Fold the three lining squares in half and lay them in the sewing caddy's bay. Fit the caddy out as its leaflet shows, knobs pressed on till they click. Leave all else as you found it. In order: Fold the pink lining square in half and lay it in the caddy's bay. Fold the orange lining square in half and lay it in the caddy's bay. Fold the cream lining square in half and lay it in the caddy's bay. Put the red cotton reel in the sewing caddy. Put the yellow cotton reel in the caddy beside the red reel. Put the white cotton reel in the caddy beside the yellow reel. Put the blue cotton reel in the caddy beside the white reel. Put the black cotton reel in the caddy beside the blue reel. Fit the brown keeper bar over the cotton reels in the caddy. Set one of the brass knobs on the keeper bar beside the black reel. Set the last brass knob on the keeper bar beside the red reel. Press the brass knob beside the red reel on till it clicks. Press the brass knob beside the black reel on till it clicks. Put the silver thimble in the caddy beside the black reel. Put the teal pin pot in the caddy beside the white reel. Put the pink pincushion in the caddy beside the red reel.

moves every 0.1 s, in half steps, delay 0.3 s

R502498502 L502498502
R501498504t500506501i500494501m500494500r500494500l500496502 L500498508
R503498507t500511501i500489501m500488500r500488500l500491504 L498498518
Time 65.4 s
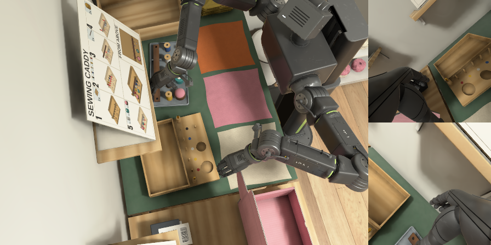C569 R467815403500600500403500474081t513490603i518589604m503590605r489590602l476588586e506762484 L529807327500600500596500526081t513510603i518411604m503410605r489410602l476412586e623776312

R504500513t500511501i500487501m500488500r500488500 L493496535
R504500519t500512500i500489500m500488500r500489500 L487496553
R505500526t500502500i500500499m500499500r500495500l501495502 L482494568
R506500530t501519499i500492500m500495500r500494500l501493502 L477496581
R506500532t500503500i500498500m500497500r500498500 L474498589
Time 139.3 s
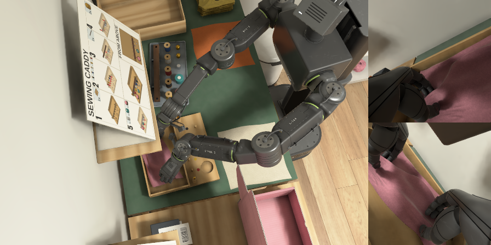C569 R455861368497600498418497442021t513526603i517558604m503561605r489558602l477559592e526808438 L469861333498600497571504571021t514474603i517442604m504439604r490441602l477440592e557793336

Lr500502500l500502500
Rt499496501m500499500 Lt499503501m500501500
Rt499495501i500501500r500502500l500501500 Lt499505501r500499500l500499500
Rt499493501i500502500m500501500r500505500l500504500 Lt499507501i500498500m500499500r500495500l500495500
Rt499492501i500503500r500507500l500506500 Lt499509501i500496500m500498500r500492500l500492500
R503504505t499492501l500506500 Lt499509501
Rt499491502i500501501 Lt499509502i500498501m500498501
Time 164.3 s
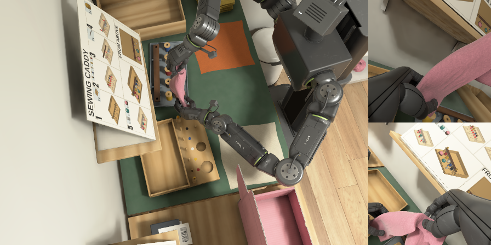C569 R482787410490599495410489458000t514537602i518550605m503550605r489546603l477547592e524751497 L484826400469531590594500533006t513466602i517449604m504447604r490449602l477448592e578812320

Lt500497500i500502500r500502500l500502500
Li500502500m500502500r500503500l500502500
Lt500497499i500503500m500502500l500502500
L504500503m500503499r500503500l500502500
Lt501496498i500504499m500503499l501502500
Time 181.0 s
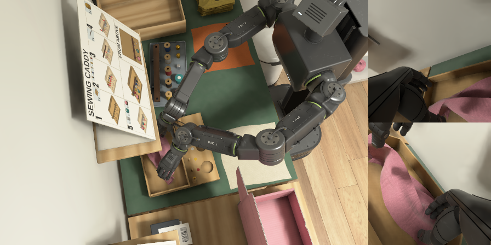C569 R457860370497600498415496448029t512519604i517560605m503560605r489561602l476563592e520808446 L468844334492599489565513575057t512496605i518426605m503426606r490425602l476424591e559785336

R501502504t501499501
Rt501496501i500503500m500503500r500502500l500502500
R503502505i500502500
R505502505t501495500i500502500
R507502506t501493500i500502500m500502500r500502500l500503500
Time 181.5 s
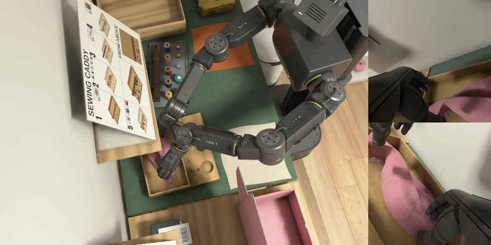C569 R457861369497600498415497448029t512519604i517560605m503560605r489561602l476563592e520808445 L468844334492599489565514575057t512496605i518426605m503426606r490425602l476424591e559785336

R509502506t501493500l500502500
R509500506t501490500i500504500m501503500r500504500l501504500
R509500506i500502500r500502500l501502500
R509502506t501490500i500504500m500504500r500504500l500504500
R509502506m500503500l500502500
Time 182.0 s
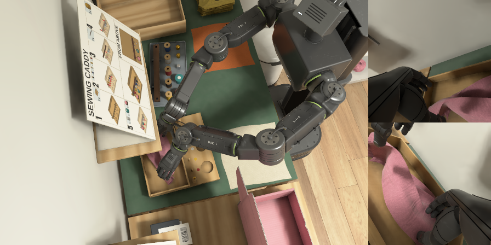C569 R458861370497600498415497448036t513515604i517564605m503564605r489564602l476567592e519808447 L468844334492599489565513575057t512496605i518426605m503426606r490425602l476424591e559785336

R509502506t501492500i500505500m500505500r500504500l500504500
R509500506t500494500i500503500m500503500l500502500
Rt500493500i500504500m500504500r500504500l500504500
R507502504t500495500
Rt500497500
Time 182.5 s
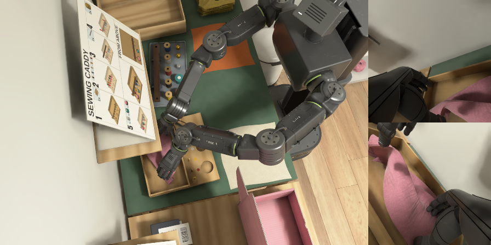C569 R459861370497600498415497448052t513505604i517569605m504569605r489569602l477572592e518807449 L468844334492599489565514575057t512496605i518426605m503426606r490425602l476424591e559785336

hold
R503502505t500500501m500500501r500499500l500498500
Rt500507500i500497500m500498500r500494500l500493500 L502498502
Rt500512500i500495500m500497500
Rt500514500i500494500
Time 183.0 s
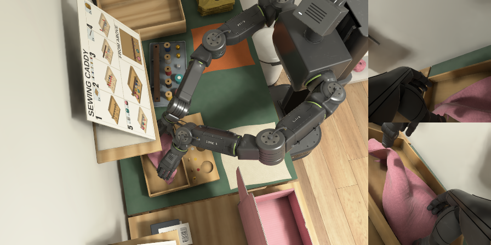C569 R460861370497600498415497448057t513502604i517572605m503572605r489573602l477574592e518807449 L468844334492599489565514575057t512496605i518426605m503426606r490425602l476424591e559785336

Rt501512500i500495500m500496500r500497500l500498500
Ri500496500m500496500r500495500l500496500
Ri500497500m500495500r500494500l500494500
Ri500497500m500496500r500494500l500494500
Rt500503500i500497500m500496500r500495500l500495500
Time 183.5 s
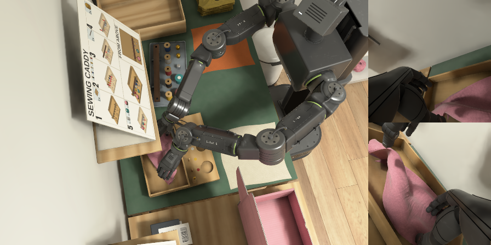C569 R460861370497600498415497448040t513514605i517565606m504567605r489565602l477567592e518807449 L468844334492599489565514575057t512496605i518426605m503426606r490425602l476424591e559785336

Rm500497500r500496500l500496500
Ri500498500m500497500r500496500l500497500 Lm500501500l501502501
R502500502i500498500l500497500 L504496503t500499500m500500499r500503500l500503501
R502494502m500498500r500497500 L503494505t501496500i500502500m500501500
R501486504m500498500l500498500 L507490506502502500500t500498500m500503500r500502500l500502500
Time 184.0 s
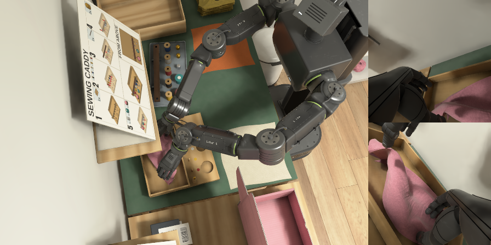C569 R460861370497600498415497448034t513515605i517561605m504561605r489557602l477559592e518807449 L468844334492599489565514575057t512496605i518426605m503426606r490425602l477424591e559785336

R501474504t500502500i500498500m500498500r500498500l500498500 L511484508502502498500i500501500m500501500r500501500
R503464505t500499500i500503500m500504500r501507500l500508500 L516480509504504499500t500494500i500503500m500503500
R505458503t500493500i500509500m500509500r501513500l500514500 L520476512505504497500t500499500i500501500m500501500
R509458504500502500500t500489500i500513500m500510500r500517500l501515500 L522478511505504497500t500495500i500503500m500502500
R511458506m500510500 L525478509505506495500t500502500i500501500m500501500
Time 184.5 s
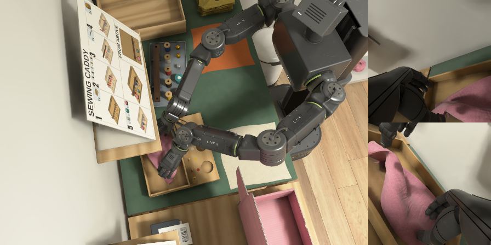C569 R460858370497600498415497448029t513517605i517559605m504559605r489555603l476558592e517805450 L469842335492599491566512574052t512493605i518428605m503428605r490428602l477427592e560783335

R517458507500502500500r500507499 L527480508m499500500
R520458510500502500500l500501500 L527482508505506497500m500499500
R527458509r500501500l500502500 L529484508503506496500e519486487
R530462512500504500500 L530484504503506496500
R534464511 L530486504503506496500
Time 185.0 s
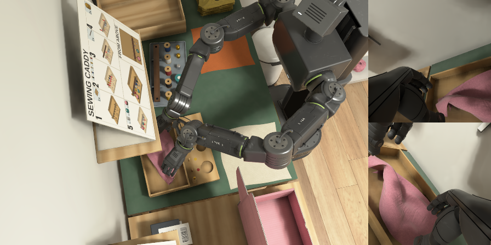C569 R463849371497600498414496449053t513507605i517572606m504572605r490573602l477573592e515800453 L474838337494600494569508572050t512492605i518430605m503430605r490428602l477427592e564781331

R532470513 L528488502503506496500
R529476510 L524490501503506496500
R523482509 L520494500503504496500
R517488507500502500500
hold
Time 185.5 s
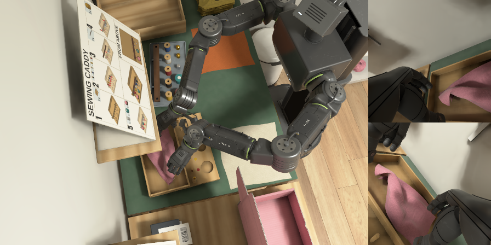C569 R469842373496600498413496451053t513506605i517572606m504573605r489573602l477575592e513796458 L480836337496600497572505569050t512492605i518430605m503429605r490428602l477427592e569778328

L504498503
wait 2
R503496505t500497500i500503500m500503500r500503500l500503499 L500498502500500502500t500504500i500495500m500496500r500497500l500497500
R503492507 L498498502497500504500t500507500i500493500m500493500r500494500l500494499
R504488511498502500500 L496500501495500505500m500494500
R505486517 L492502500493498507500l500497499
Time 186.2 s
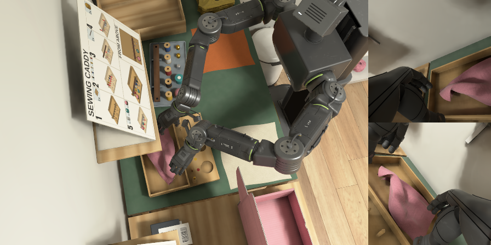C569 R470841373496600498413496451054t513506605i517572606m504573605r489573602l477575592e513795459 L482836337497600498573504569050t512492605i518430605m503429605r490428602l477427592e570778327

R506482522500504498500 L490506500490498508500
R509480524500504498500 L488510500489498512500i500499500
R509480524500504500500 L486514499487498512500
R511480525500504500500 L486518499487498512500
R511480525500504500500 L485520501487498512500
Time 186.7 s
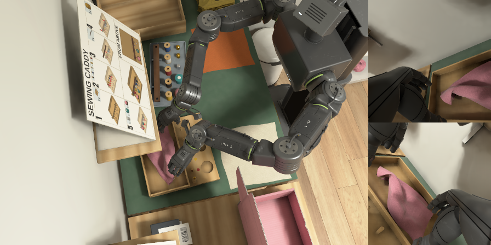C569 R471839376497600498412496453059t513504605i517575606m503575605r489576602l477577591e512793462 L480836336493600493572510569064t512499605i518423605m503422605r490423602l477421590e569779327

R511480527500506498500 L488522500487498514500
R511480527 L490524500487498514500
R513480525500504500500e496482520 L490526500489498512500e484512511
R513482527500506500500e498476520 L490528500492498511500
R513482527500508500500e500470520 L490532498493500507500
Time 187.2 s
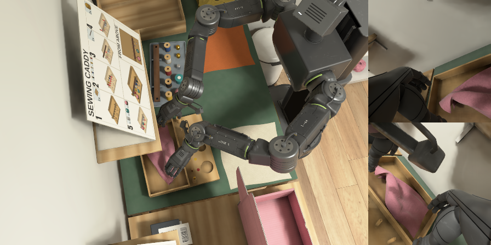C569 R473835380497600498410497456059t513504605i517575606m503575605r489576602l477577591e510791467 L476841335484598484569522569064t512499605i518422606m503422605r490422602l477421590e567782329

R513484527500508500500e500472518 L493538496493500507500
R513482525500508500500e501472515 L493542496
R514486523e502474513 L495544497495500505500
R512486521500506500500e503474515 L495540497495500505500
R513490519e503476507 L498532498
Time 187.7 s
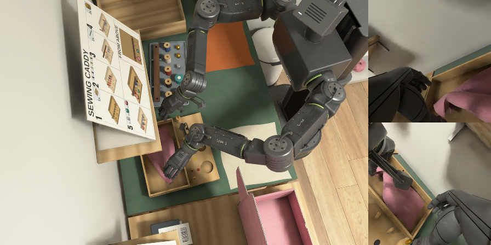C569 R476831386497600498408496460059t513504605i517575606m503575605r489576602l477577591e510785472 L474847334478595478567531567064t512499605i518422606m503422605r490422602l477421590e564785330

R509492514500504498500e503480505 L498524500497500504500
Re502490500
hold
hold
hold
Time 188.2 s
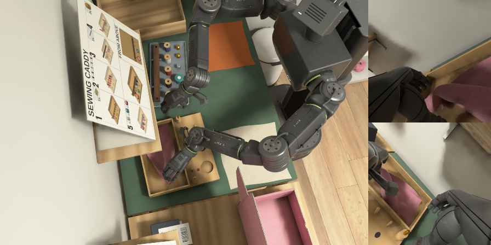C569 R478829389497600498407497463059t513504605i517575606m503575605r489576602l477577591e511780474 L472855333476594476566534567064t512499605i518422606m503422605r490422602l477421590e562789331

hold
hold
hold
R500498500
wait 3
Lt500499500i500502500m500502500r500502500l500502501
Lt500498500i500501500m500501500
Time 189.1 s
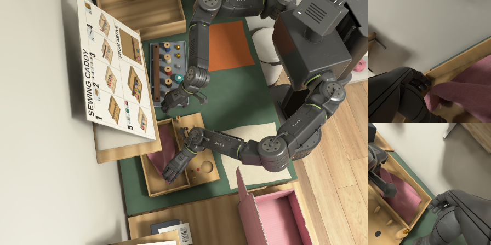C569 R478829389498600499407497464059t513504605i517575606m503575605r489576602l477577591e511780474 L472855333476594476566534567064t512499605i518422606m503422605r490422602l477421590e562790331

L502500500t500493500i500503500m500502500
Lt500500499i500499500m500501500
Lt500497500i500502500m500502500
Lt500502500i500501500m500501500
Lt500498500m500503500r500502500l500502501
L500498502t500498500m500501500r500503500
Lt500492500i500502500m500502500
Lt500499500i500499500
Lt500496500i500503500m500502500
Lt500501500i500502500m500503500r500502500l500502500
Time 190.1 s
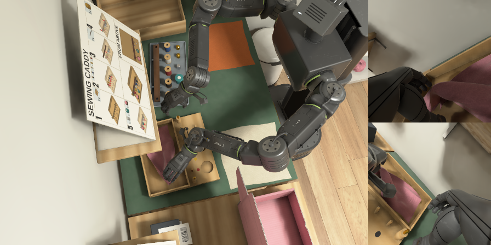C569 R478829389498600499407497464059t513504605i517575606m503575605r489576602l477577591e511780474 L472856333476594476566534567056t513494605i518425606m503426605r490426602l476424592e562790331

Lt500498500i500501500m500501500l500503500
L500500500t500493500i500502500m500502500r500504500l500505500
Lt500498500i500504500m500503500l500503500
hold
Lt500499500i500501500m500501500
Lt500499500i500502500m500503500r500503500l500502500
